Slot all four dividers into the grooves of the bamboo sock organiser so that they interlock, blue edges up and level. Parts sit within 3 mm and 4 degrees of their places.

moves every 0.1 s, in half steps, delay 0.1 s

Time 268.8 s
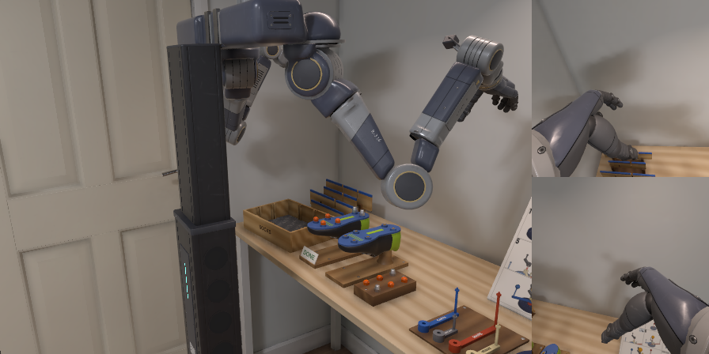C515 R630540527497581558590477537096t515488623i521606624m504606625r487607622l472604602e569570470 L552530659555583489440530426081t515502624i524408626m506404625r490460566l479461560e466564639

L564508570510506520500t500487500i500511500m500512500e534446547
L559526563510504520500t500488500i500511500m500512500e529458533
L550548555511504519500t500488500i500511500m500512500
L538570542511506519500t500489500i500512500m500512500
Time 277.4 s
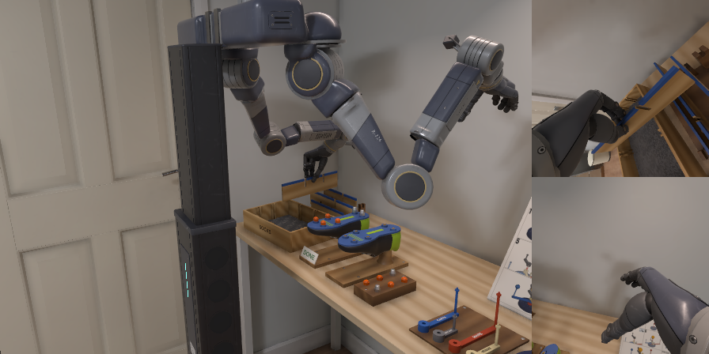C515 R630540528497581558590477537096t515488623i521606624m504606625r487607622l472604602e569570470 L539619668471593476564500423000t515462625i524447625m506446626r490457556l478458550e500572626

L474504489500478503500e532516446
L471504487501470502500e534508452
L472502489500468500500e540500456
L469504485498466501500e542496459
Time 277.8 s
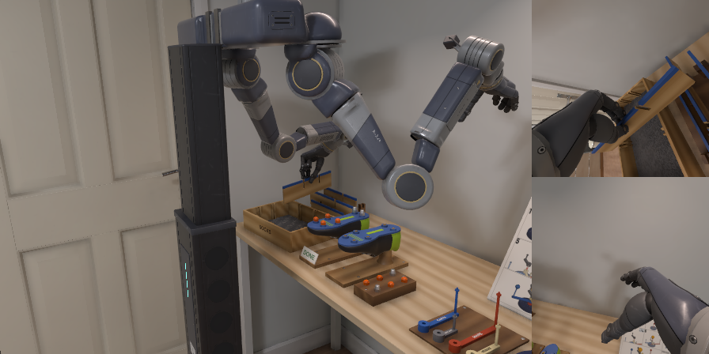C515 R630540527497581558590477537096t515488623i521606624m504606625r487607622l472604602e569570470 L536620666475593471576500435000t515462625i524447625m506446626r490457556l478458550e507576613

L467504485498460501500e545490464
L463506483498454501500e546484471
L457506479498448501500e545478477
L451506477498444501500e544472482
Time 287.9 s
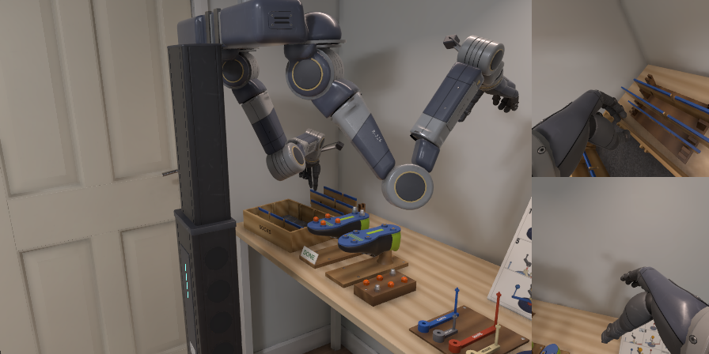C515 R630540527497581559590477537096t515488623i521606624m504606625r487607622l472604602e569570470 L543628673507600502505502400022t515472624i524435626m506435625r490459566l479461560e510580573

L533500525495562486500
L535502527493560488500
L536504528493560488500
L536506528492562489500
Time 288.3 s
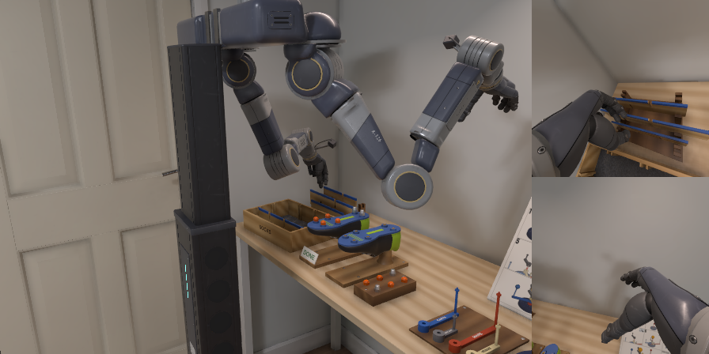C515 R630540527497581559590477537096t515488623i521606624m504606625r487607622l472604602e569570470 L551627678515599494460500409022t515472624i524435626m506435625r490459566l479461560e509581584

L536508528492562489500
L537510530491558492500e536456603
L537512527492552493500e528448606
L535510527495536494500e514456587
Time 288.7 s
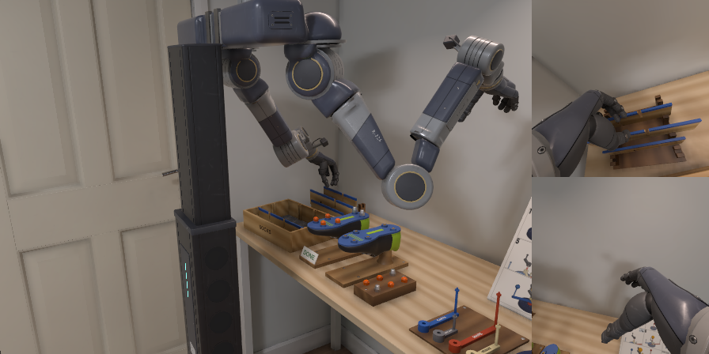C515 R630540527497581559590477537096t515488623i521606624m504606625r487607622l472604602e569570470 L560629684516597480423499436022t515472624i524435626m506435625r490459566l479461560e517575604

L528510521498518497500
L517506510
hold
hold
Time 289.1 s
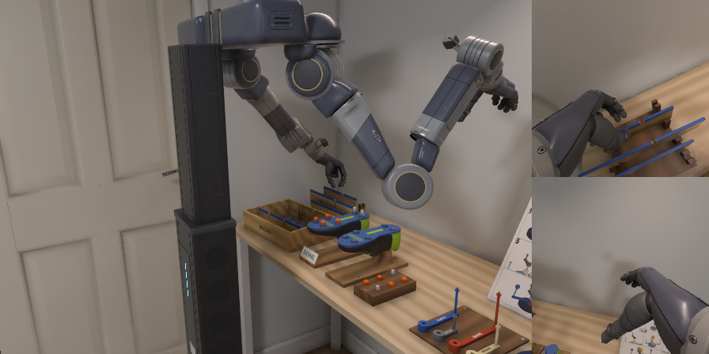C515 R630540528497581558590477537096t515488623i521606624m504606625r487607622l472604602e569570470 L567632689514596474413500451022t515472624i524435626m506435625r490459566l479461560e519567618

hold
hold
hold
L497510500t501496499i500502499m500502499
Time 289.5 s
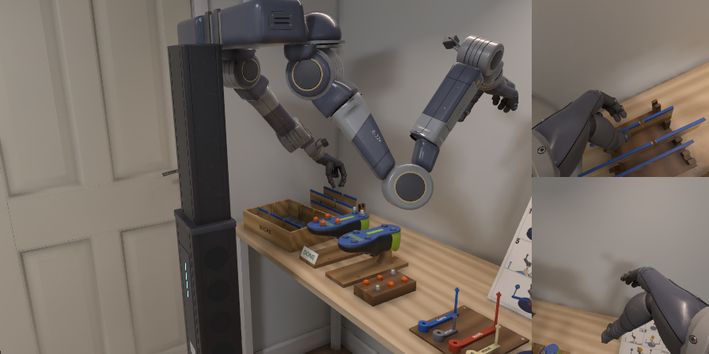C515 R630540527497581558590477537096t515488623i521606624m504606625r487607622l472604602e569570470 L567632688514596475413500451022t515472624i524435626m506435625r490459566l479461560e519568618

L497522500t501492498i500504499m500504499r500500498l500499498
L498530501t500497500i500501500m500501500r499500500l500499500
L498532501t500495499i500502500m500502500r500500499l500500499
L497528500t501492498i499504499m500504499r500500497l500500497
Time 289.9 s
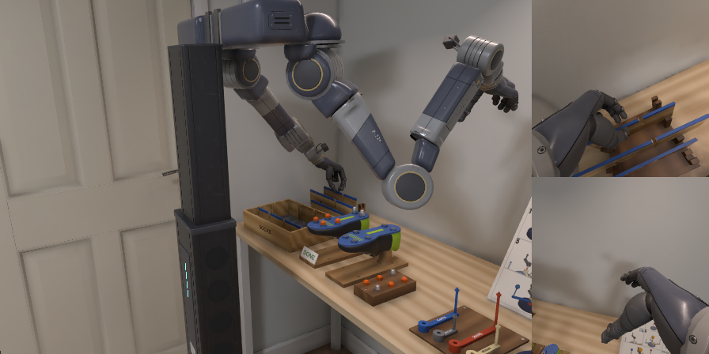C515 R630540527497581558590477537096t515488623i521606624m504606625r487607622l472604602e569570470 L567637689514596475413500451015t515467624i524437625m506437625r490460565l479461559e518567620

L499520498t500503500i500499500m500499500r500500501l500500501
L499510498i500498501l500500501
Lt499507502m500497501r500500502
Lr500500501
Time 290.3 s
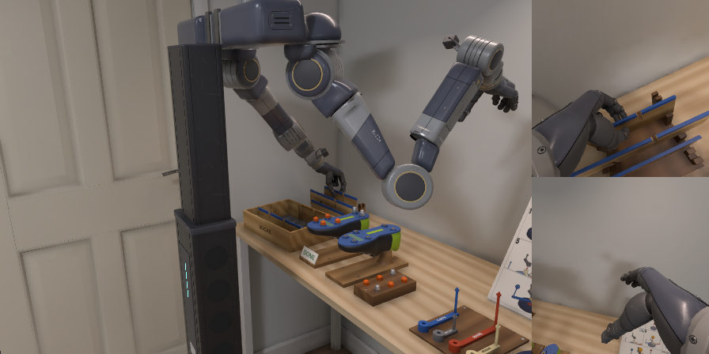C515 R630540528497581558590477537096t515488623i521606624m504606625r487607622l472604602e569570470 L567641689514596475413500451016t515468623i523437625m506437625r490460566l478461559e516567622

Lt500498501i500504500m500503501
Lt500495500i500506499m500505500
Lt500495500i500506500m500505500
Lt500495500i500506500m500506500
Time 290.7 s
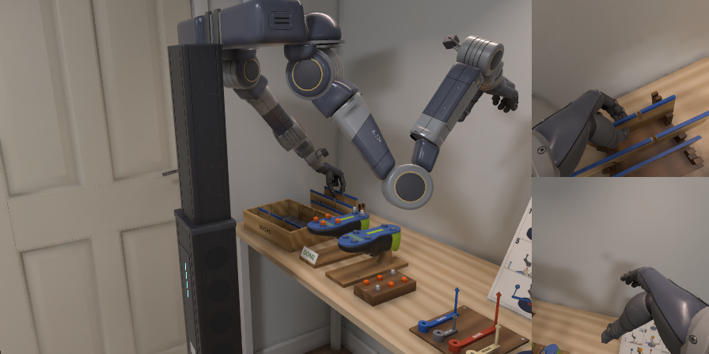C515 R630540528497581558590477537096t515488623i521606624m504606625r487607622l472604602e569570470 L567641689514596475413500451011t515466624i523441625m506440625r490460566l478461559e516567622

Lt500496500i500505500m500505500
Lt500496500i500506500m500505500
Li500505500m500506500
Lt500495499i499502499m500502499r500500499
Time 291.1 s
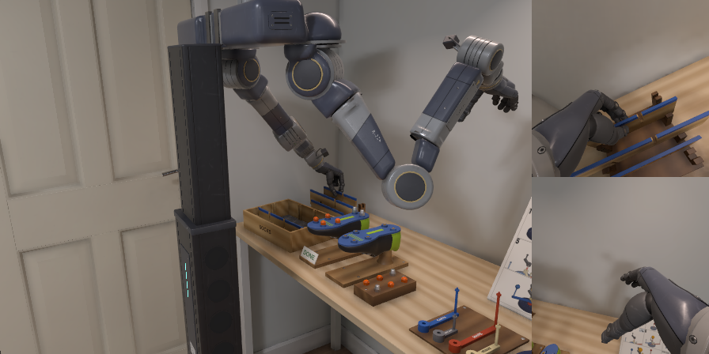C515 R630540528497581558590477537096t515488623i521606624m504606625r487607622l472604602e569570470 L567641689514596475413500451003t515463625i524446626m506445626r490460566l478461559e516567622

Lt501490496i499504497m499503497r500500497l501500498
Lt501485494i498505497m499504496
Lt502487495r500500497l501499497
Li498507498m500507498r500500497
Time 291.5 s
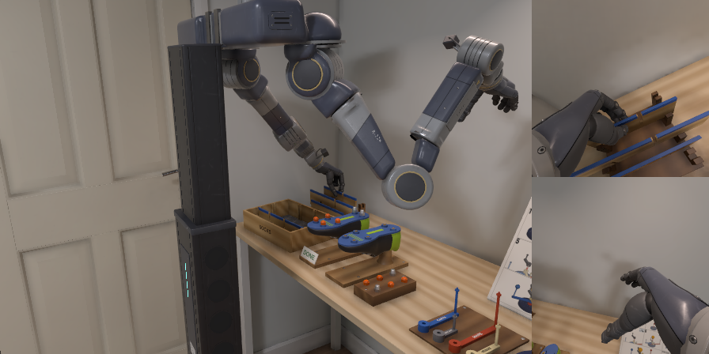C515 R630540528497581558590477537096t515488623i521606624m504606625r487607622l472604602e569570470 L567641689514596475413500451001t515461624i524446625m506446625r490460564l479461558e516567622

Li499508497l501500498
Lt501488496m500507497r500500497l500500498
hold
L499494498r500500497l500500498
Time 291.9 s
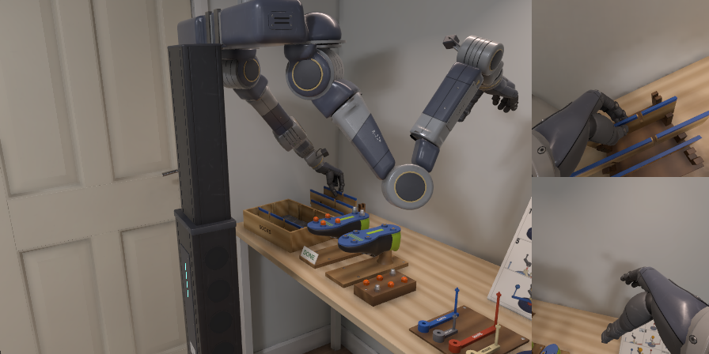C515 R630540528497581558590477537096t515488623i521606624m504606625r487607622l472604602e569570470 L567641689514596475413500451000t515462624i524447625m507447625r490460560l479460555e516567622

L499480498
L499462498i498506498m499505498r500499497l500499498
L497442500
L495428496498498501500
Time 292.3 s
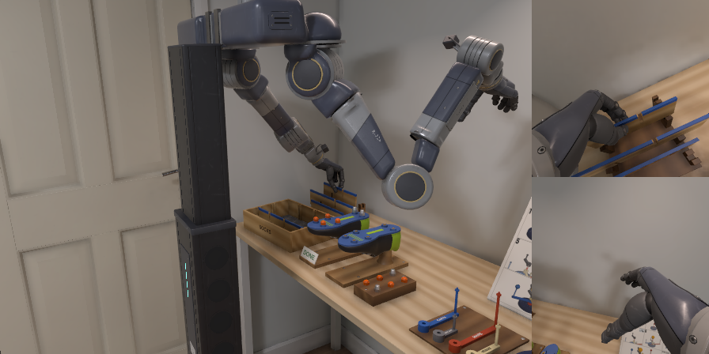C515 R630540528497581558590477537096t515488623i521606624m504606625r487607622l472604602e569570470 L567636689514596475413500451000t515462624i524447625m506446625r490459558l479460553e517568620

L478428491497488500500r500499499l500499499
L458438484497478500500e506520451
L441464477497462500500e495532432
L428490473496448498500m500506497r499499499l500500499e479542418
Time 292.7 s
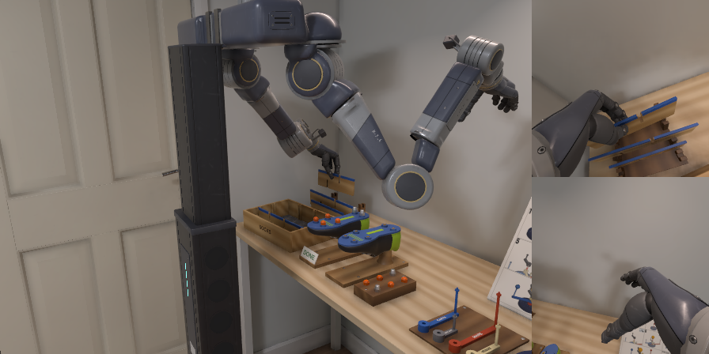C515 R630540528497581558590477537096t515488623i521606624m504606625r487607622l472604602e569570470 L561621687518596476420500440000t515462624i523446626m506446626r490458556l478458551e519570612

L423502473498442497500e464544415
L424504471498442497500e455538416
L424504471498444497500e445534419
L427506472498446497500e433530425
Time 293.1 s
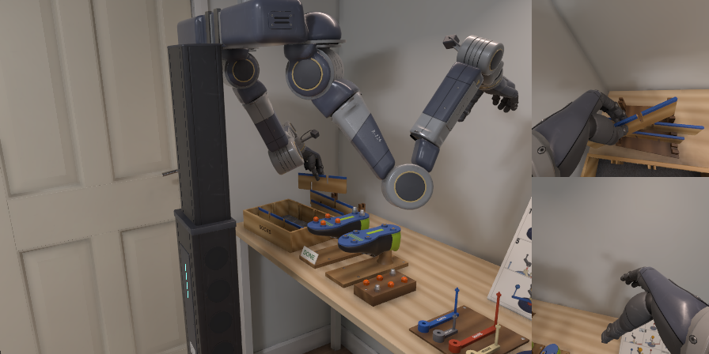C515 R630540527497581558590477537096t515488623i521606624m504606625r487607622l472604602e569570470 L545621681529595485453500412000t515462624i523446626m507446625r490458556l478458551e512580592

L439506478499454498500e432524441
L454504482499464498500e427520462
L461504484499468498500e436512470
L461502487500468497500e486498461
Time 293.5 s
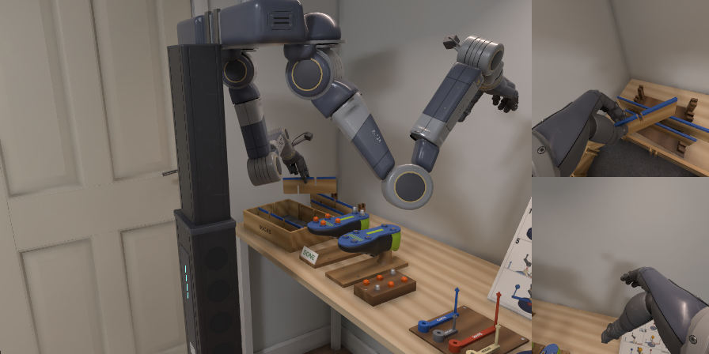C515 R630540527497581558590477537096t515488623i521606624m504606625r487607622l472604602e569570470 L532623676534594495485500401000t515462624i523446626m507446625r490458556l478458551e495586579

L457502482499466496500e548480447
L452508476498462497500e583466441
L445512473499456498500
L436512470499450498500
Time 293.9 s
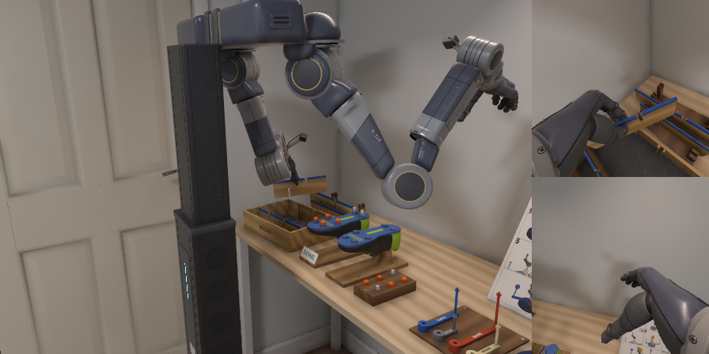C515 R630540527497581558590477537096t515488623i521606624m504606625r487607622l472604602e569570470 L523624673536593505513500401000t515462624i523446626m507446625r490458556l478458551e502582568

L429512471499446498500
L430514472500446497500
L441516477502456499500
L458520484500476500500
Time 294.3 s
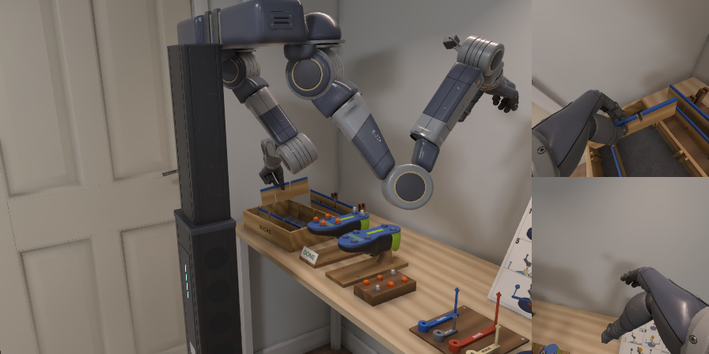C515 R630540527497581559590477537096t515488623i521606624m504606625r487607622l472604602e569570470 L508626667533592520551500414000t515462624i523446626m507446625r490458556l478458551e519571559

L474518492500490500500
L488510497
hold
hold
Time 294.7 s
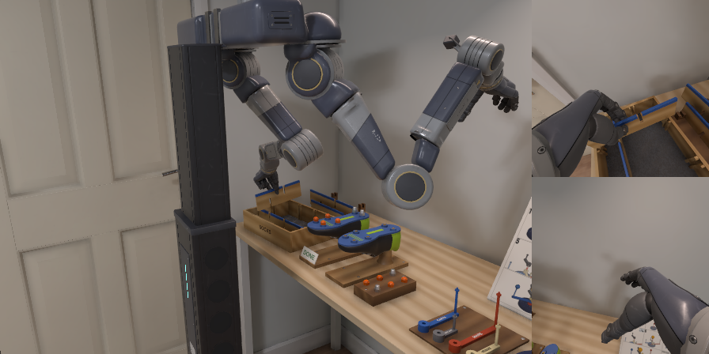C515 R630540527497581559590477537096t515488623i521606624m504606625r487607622l472604602e569570470 L503629665532592522557500418000t515462624i523446626m507446625r490458556l478458551e522568559

hold
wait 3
L497502502
hold
hold
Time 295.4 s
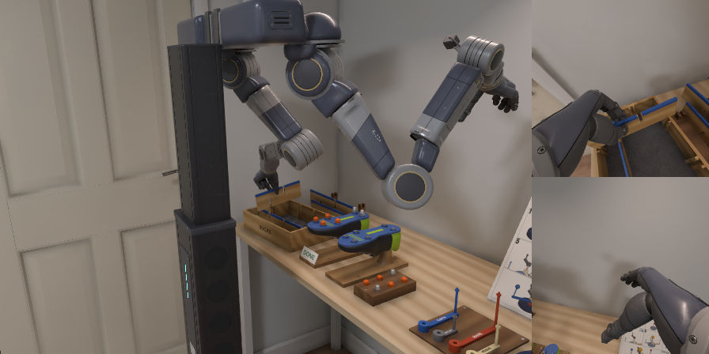C515 R630540527497581559590477537096t515488623i521606624m504606625r487607622l472604602e569570470 L503630666532592522557500418000t515462624i523446626m507446625r490458556l478458551e522568559

hold
L499504498503500500500
L498508497505498504500
L498510497507498502500
L499510498506498501500
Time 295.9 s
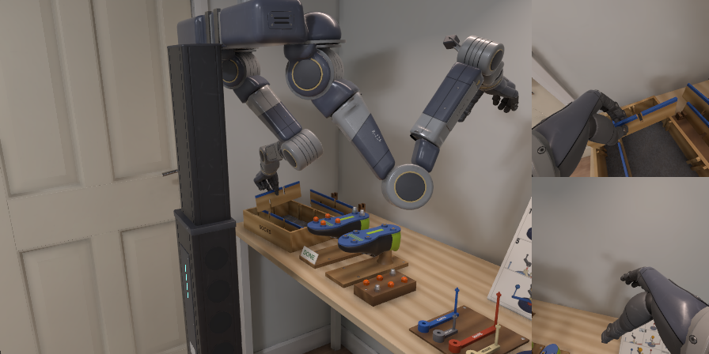C515 R630540527497581559590477537096t515488623i521606624m504606625r487607622l472604602e569570470 L503631666530592524558503418000t515462624i523446626m507446625r490458556l478458551e523567558

L497510500504498502500
L496512498
L497514500
L496516501
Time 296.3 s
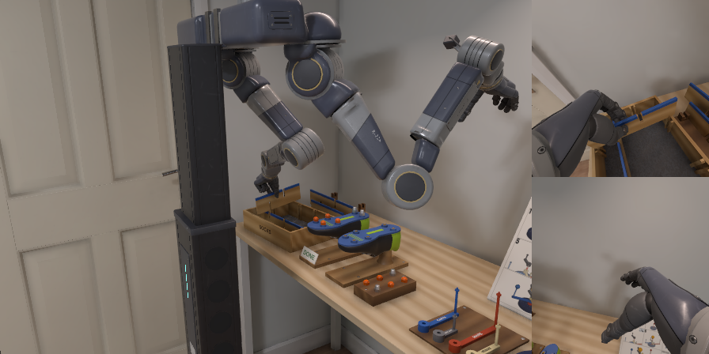C515 R630540527497581559590477537096t515488623i521606624m504606625r487607622l472604602e569570470 L503633665529592528559506419000t515462624i523446626m507446625r490458556l478458551e523567557

L496516501
L497514500
L497510500
L497508500
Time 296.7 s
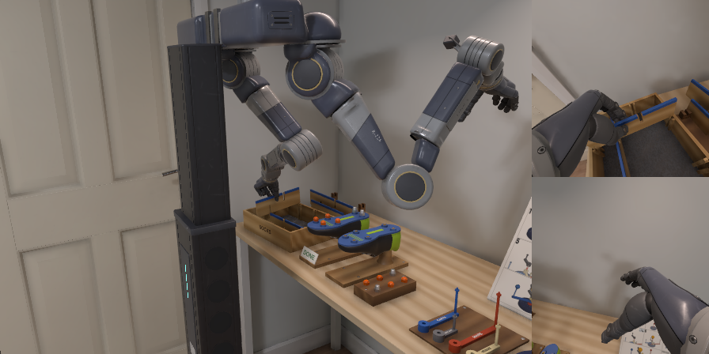C515 R630540527497581559590477537096t515488623i521606624m504606625r487607622l472604602e569570470 L503636665529592528559506419000t515462624i523446626m507447625r490458556l478458551e522568558

hold
L497502500
hold
hold
hold
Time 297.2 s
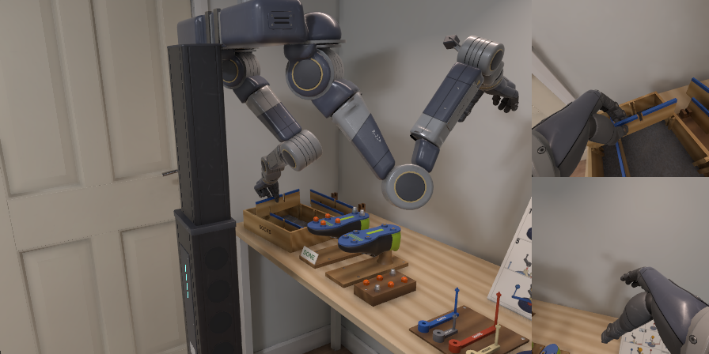C515 R630540527497581559590477537096t515488623i521606624m504606625r487607622l472604602e569570470 L503637665529592528559506419000t515462624i523446626m507447625r490458556l478458551e522568558

Lt502484494i498509496m499507496r500499500
L497500500499502498500t503479492i498511495m499510495
Lt503478491i498512495
L498504501498500501500m499510495
L501506502496500505500
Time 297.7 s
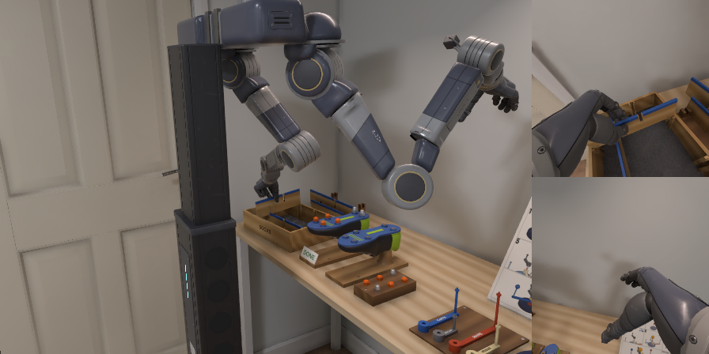C515 R630540527497581559590477537096t515488623i521606624m504606625r487607622l472604602e569570470 L503637665529592527558505419000t516461624i525447625m507447625r490457556l478458551e521569558

L502506503495500506500
L502506503496500505500
hold
L498504501
